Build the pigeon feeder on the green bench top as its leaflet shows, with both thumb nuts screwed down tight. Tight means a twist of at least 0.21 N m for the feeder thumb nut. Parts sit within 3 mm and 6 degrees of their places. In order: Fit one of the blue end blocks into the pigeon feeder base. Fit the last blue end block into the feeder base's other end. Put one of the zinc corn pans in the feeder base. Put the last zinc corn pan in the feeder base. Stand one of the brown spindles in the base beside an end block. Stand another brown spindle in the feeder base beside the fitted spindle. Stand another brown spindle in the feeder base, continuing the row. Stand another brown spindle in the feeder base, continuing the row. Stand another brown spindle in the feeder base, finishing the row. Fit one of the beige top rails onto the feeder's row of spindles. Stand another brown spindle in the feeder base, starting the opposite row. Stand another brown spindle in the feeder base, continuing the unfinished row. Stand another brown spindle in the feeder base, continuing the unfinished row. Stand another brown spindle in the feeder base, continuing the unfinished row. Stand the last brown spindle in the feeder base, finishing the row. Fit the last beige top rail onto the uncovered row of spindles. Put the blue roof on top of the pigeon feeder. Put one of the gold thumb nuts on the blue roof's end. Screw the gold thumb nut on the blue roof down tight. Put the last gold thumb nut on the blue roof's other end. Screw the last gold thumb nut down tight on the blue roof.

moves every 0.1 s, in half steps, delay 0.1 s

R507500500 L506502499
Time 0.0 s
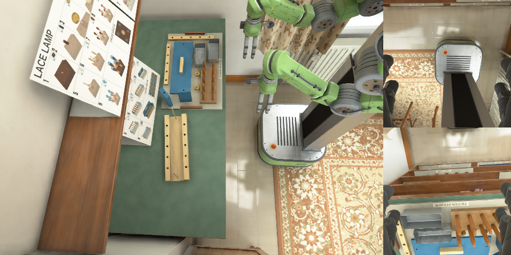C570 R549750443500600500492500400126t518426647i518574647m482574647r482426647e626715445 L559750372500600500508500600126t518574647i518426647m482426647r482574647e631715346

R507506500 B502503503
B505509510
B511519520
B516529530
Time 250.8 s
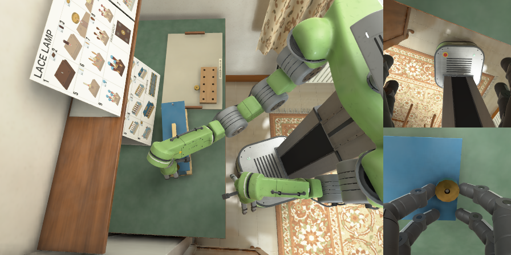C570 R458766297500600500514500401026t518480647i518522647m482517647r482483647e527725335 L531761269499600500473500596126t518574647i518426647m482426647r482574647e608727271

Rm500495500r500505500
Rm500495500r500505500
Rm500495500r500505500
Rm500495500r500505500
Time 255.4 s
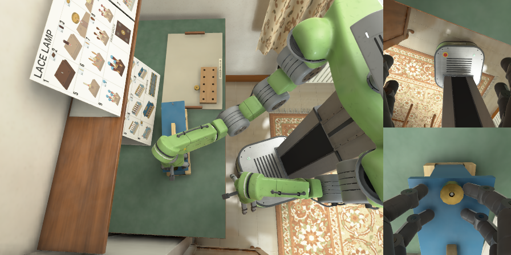C570 R462766301500600500402500483040t519471647i518527647m482526647r482474646e529730337 L531761269499600500473500596126t518574647i518426647m482426647r482574647e608727271

R493494496502376501500t500510497i500483495m500483495r500516495
R497496493500376500500t500501500i500502500m500501500r500498500
R502498489500376500500i500505501m500507502r500493502
R505498489500376500500i500509502
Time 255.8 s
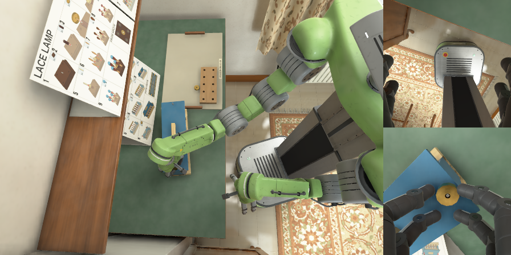C570 R458766299500600500450500413025t519478645i518519645m482516644r482484644e527727336 L531761269499600500473500596126t518574647i518426647m482426647r482574647e608727271

R507498488500376500500i500504501
R512498488502376501500i500501500
R516500489502376501500i500499500
R518500490500378500500
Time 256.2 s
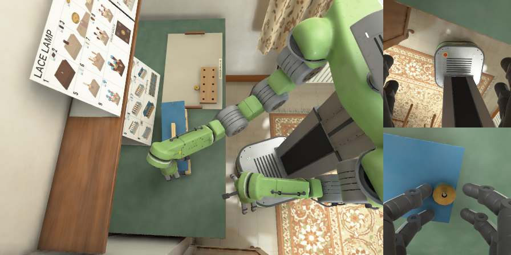C570 R458766296500600500535500406036t519474646i518527647m482525647r482475647e527723334 L531761269499600500473500596126t518574647i518426647m482426647r482574647e608727271

R520498494500378500500
R524498496500376500500
R526500500500376500500
R527502502500378500500
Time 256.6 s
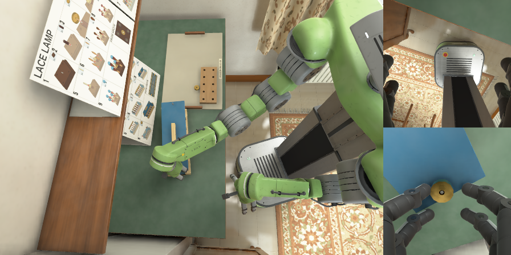C570 R461766293500600500594500466037t519473647i518526647m482526647r482474647e530721334 L531761269499600500473500596126t518574647i518426647m482426647r482574647e608727271

R526502507500376500500
R524500510500376500500
R522500514500376500500
R517500518500378500500
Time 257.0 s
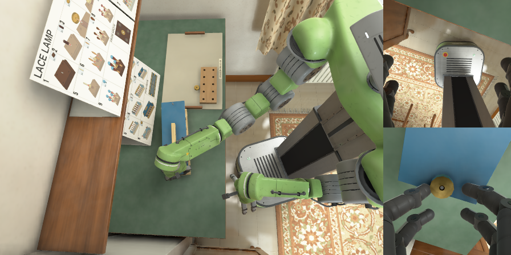C570 R465766293500600500580500560036t519474647i518526647m482526647r482474647e534718336 L531761269499600500473500596126t518574647i518426647m482426647r482574647e608727271

R515502521500378500500
R512504522500382500500
R509506520502402501500
R505506515502430501500
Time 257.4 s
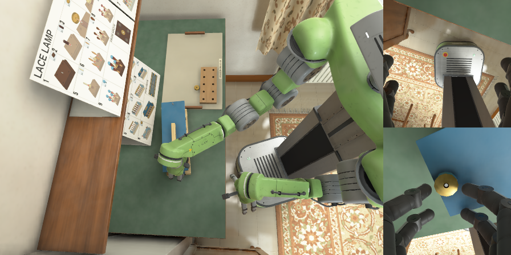C570 R467766296500600500518500598036t519474647i518526647m482526647r482474647e536716338 L531761269499600500473500596126t518574647i518426647m482426647r482574647e608727271

R505504508500462500500
R507504504
R507502504500498500500
hold
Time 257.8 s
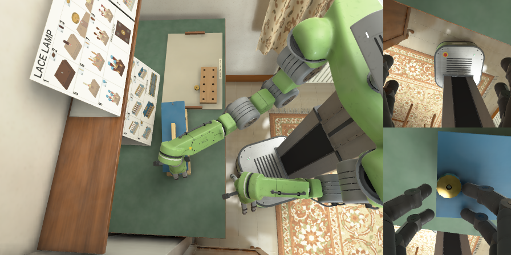C570 R467767298500600500485500599036t519474647i518526647m482526647r482474647e537715339 L531761269499600500473500596126t518574647i518426647m482426647r482574647e608727271

R507500504t500499500i500501500m500501500r500499500
hold
hold
R505494503m500501500r500499500
R505486503
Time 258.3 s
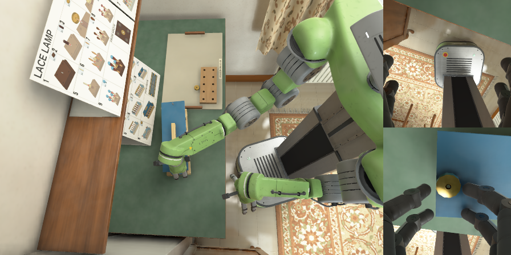C570 R467766298500600500485500599038t519473647i518527647m482526647r482474647e537715339 L531761269499600500473500596126t518574647i518426647m482426647r482574647e608727271

R505482503
R507486504
R507490504
hold
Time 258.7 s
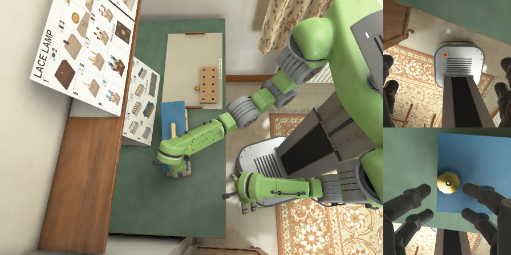C570 R467763298500600500485500599038t519473647i518527647m482527647r482473647e537713339 L531761269499600500473500596126t518574647i518426647m482426647r482574647e608727271

hold
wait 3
R506504501
hold
hold
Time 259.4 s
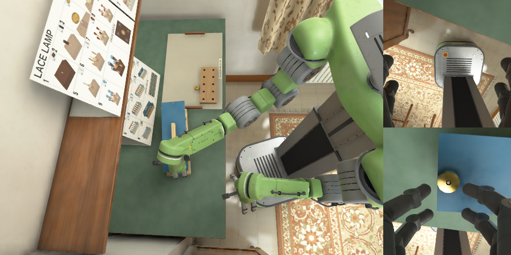C570 R467763298500600500485500599038t519473647i518527647m482527647r482473647e537713339 L531761269499600500473500596126t518574647i518426647m482426647r482574647e608727271

hold
R500506507
R495512509
R496518507
R502522504
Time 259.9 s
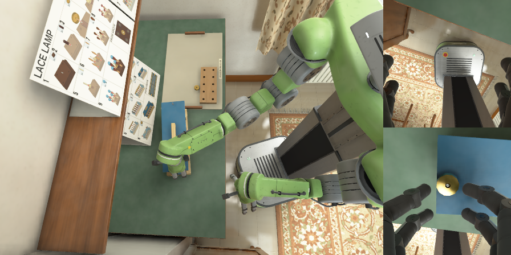C570 R466764298500600500485500599038t519473647i518527647m482527647r482473647e536713339 L531761269499600500473500596126t518574647i518426647m482426647r482574647e608727271

R507516504
hold
hold
hold
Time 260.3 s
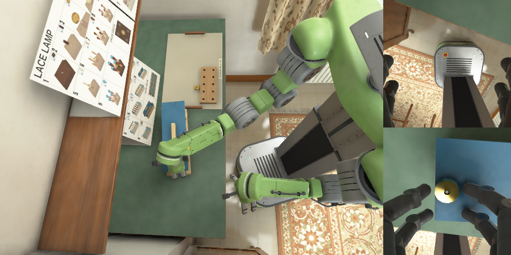C570 R465767298500600500485500599038t519473647i518527647m482527647r482473647e536715339 L531761269499600500473500596126t518574647i518426647m482426647r482574647e608727271

R506502506500486500500t500501500i500499500m500499500r500501500
R505502508500470500500
R504502512500448500500
R503500514500436500500
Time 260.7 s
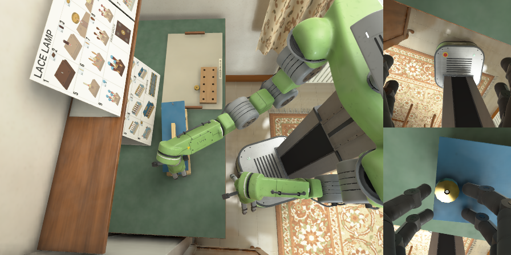C570 R465767299500600500476500597037t519474647i518526647m482526647r482474647e536715339 L531761269499600500473500596126t518574647i518426647m482426647r482574647e608727271

R503500514500442500500
R503500511499458502500t500503500i500497500m500497500r500503500
R503502507499476502500t500505500i500495500m500495500r500505500
Rt500505500i500495500m500495500r500505500
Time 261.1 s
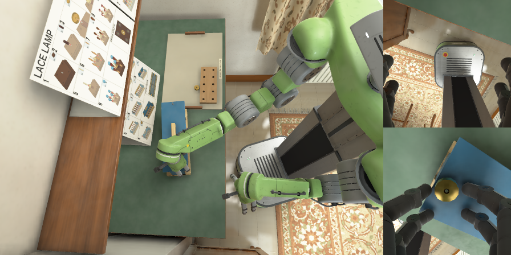C570 R465767300500600500441500581035t519475647i518526647m482526647r482474647e536713340 L531761269499600500473500596126t518574647i518426647m482426647r482574647e608727271

Rt500505500i500495500m500495500r500505500
Rt500505500i500495500m500495500r500505500
Rt499500500i500495500m500495500r500505500
Rt500499500i500500499m500495500r500505500
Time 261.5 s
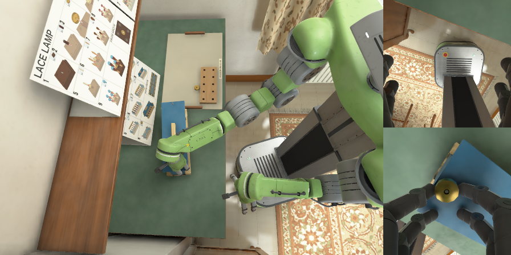C570 R464767300500600500438500578024t519480647i518520647m482520647r482480647e536713340 L531761269499600500473500596126t518574647i518426647m482426647r482574647e608727271

R507502504m500495500r500505500
Rm500495500r500505500
Rm500495500r500505500
Ri500501501m500494500r500505500
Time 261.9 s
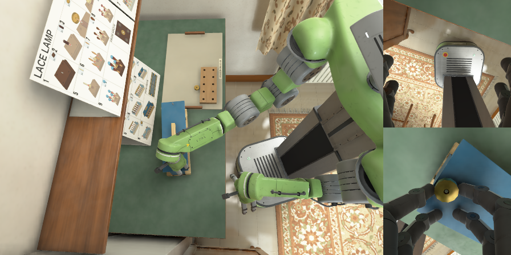C570 R464767301500600500438500578026t519479647i518521646m482514647r482486647e536713340 L531761269499600500473500596126t518574647i518426647m482426647r482574647e608727271

Rm500494500r500505500
Rm500494500r500505500
Rm500495500r500505500
Rt500507498i500491497m500492496r500508496
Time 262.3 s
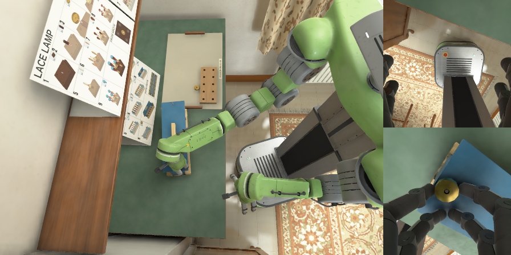C570 R464767300500600500438500578027t519479647i518522647m482507647r482492647e536713340 L531761269499600500473500596126t518574647i518426647m482426647r482574647e608727271

Rt500503499i500497499m500497499r500503499
Rt500501500i500499500
Rt500507498i500491497m500489495r500511496
Rt500513495i500482493m500480490r500519490
Rt500517493i500476490m500476486r500524487
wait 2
R508500502500514500500
R509500501500532500500
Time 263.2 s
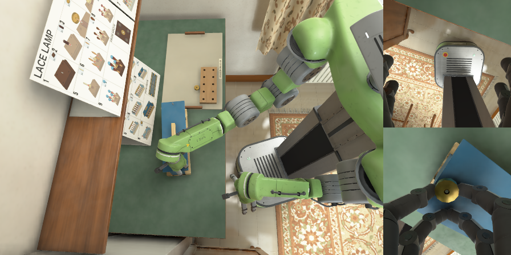C570 R464767300500600500438500578021t519482646i518519646m482505646r482495646e536713340 L531761269499600500473500596126t518574647i518426647m482426647r482574647e608727271

R509500496500554500500
R510500495500568500500
R510500492500576500500
R507500493500578500500
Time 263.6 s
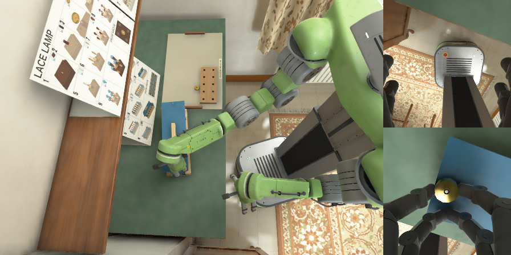C570 R465767299500600500473500596021t518481646i518518646m482505646r482495646e536715339 L531761269499600500473500596126t518574647i518426647m482426647r482574647e608727271

R505500491500578500500
R504500493500578500500
R502500492500578500500
R501500494502578501500
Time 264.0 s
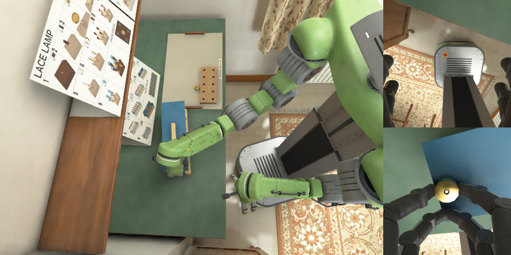C570 R465767297500600500522500598021t518481646i518518646m482505646r482495646e535717338 L531761269499600500473500596126t518574647i518426647m482426647r482574647e608727271

R500500496502578501500
R498500496499578502500
R497500498499578502500
R498500499500574500500
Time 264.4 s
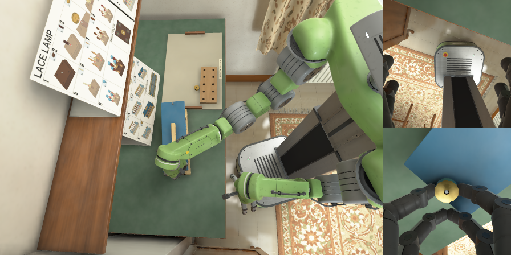C570 R464767294500600500570500572021t518481646i518518646m482505646r482495646e533719336 L531761269499600500473500596126t518574647i518426647m482426647r482574647e608727271

R497500501500560500500
R501500503500544500500
R504498505500524500500
hold
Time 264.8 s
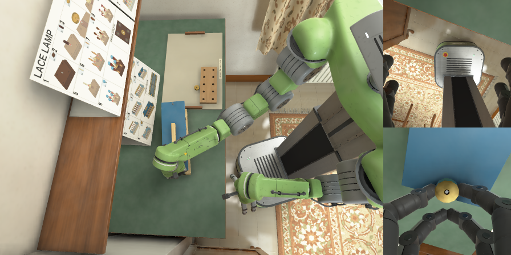C570 R462767293500600500594500535021t518481646i518518646m482505646r482495646e531720335 L531761269499600500473500596126t518574647i518426647m482426647r482574647e608727271

hold
R504500505502516501500
R501500503502538501500
R498498503500564500500
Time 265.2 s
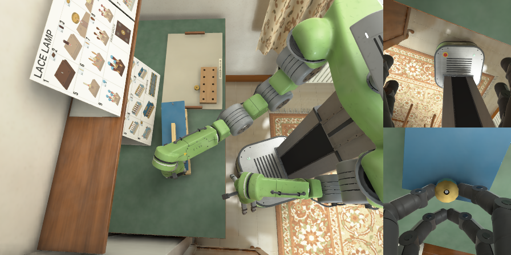C570 R462767293500600500597500524021t518481646i518518646m482505646r482495646e531720334 L531761269499600500473500596126t518574647i518426647m482426647r482574647e608727271

R494498506500582500500
R493498507500590500500
R494498510500592500500
R494498513500594500500
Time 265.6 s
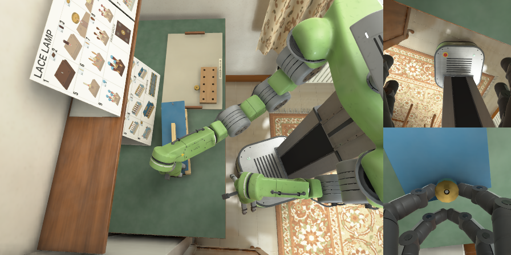C570 R460767293500600500597500476021t518482646i518518646m482505646r482495646e529721334 L531761269499600500473500596126t518574647i518426647m482426647r482574647e608727271

R496498514500594500500
R498498515502594501500
R500498519502592501500
R502498520500592500500
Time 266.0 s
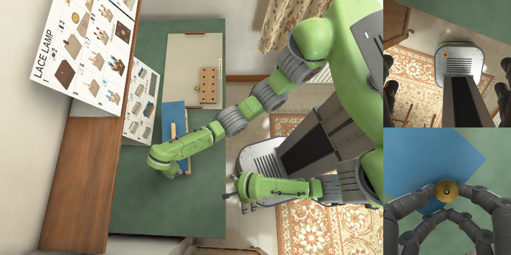C570 R457767295500600500561500421021t518481646i518518646m482505646r482495646e527723334 L531761269499600500473500596126t518574647i518426647m482426647r482574647e608727271

R505498519500594500500
R506496520500594500500
R511496521500592500500
R513496520500592500500
